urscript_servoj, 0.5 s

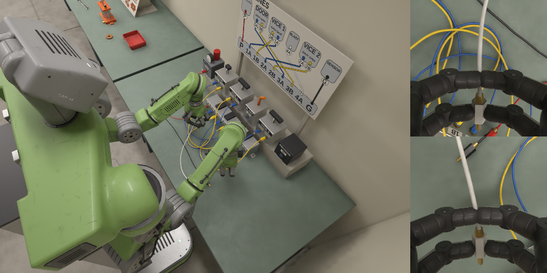R joints -16 -29 86 62 105 165 63, 431 -102 133, 0 0 -100, 53 85 0, 0, tips 19 -6 129, 18 4 129, -18 12 129, -18 -11 129. L joints -5 -33 90 60 111 158 58, 441 159 135, 0 0 -100, -53 85 0, 0, tips 19 6 129, 18 -3 129, -18 -11 129, -18 12 129. Torso joints 716. Base. Camera 115 -414 1049, 30 45 -84, 85 -53 2
servoj([-0.2846, -0.5136, 1.4925, 1.0882, 1.8278, 2.8762, 1.1011]) # right
rq_move(255) # right
set_thumb([0.019, -0.006, 0.129]) # right
set_index([0.018, 0.004, 0.129]) # right
set_middle([-0.018, 0.012, 0.129]) # right
set_ring([-0.018, -0.011, 0.129]) # right
servoj([-0.0923, -0.5703, 1.5697, 1.0413, 1.9371, 2.7636, 1.0197]) # left
rq_move(255) # left
set_thumb([0.019, 0.006, 0.129]) # left
set_index([0.018, -0.003, 0.129]) # left
set_middle([-0.018, -0.011, 0.129]) # left
set_ring([-0.018, 0.012, 0.129]) # left
set_torso([0.716])
set_base([0.000, 0.000, 0.0000])

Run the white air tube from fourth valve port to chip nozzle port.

servoj([-0.2801, -0.5141, 1.4923, 1.0887, 1.8299, 2.8752, 1.0980]) # right
rq_move(254) # right
set_thumb([0.019, 0.011, 0.116]) # right
set_index([0.018, -0.022, 0.107]) # right
set_middle([-0.018, -0.015, 0.109]) # right
set_ring([-0.018, 0.016, 0.109]) # right
servoj([-0.0966, -0.5678, 1.5695, 1.0393, 1.9354, 2.7651, 1.0222]) # left
set_thumb([0.019, -0.011, 0.116]) # left
set_index([0.018, 0.022, 0.107]) # left
set_middle([-0.018, 0.015, 0.110]) # left
set_ring([-0.018, -0.013, 0.110]) # left
set_base([0.000, 0.001, 0.0002])
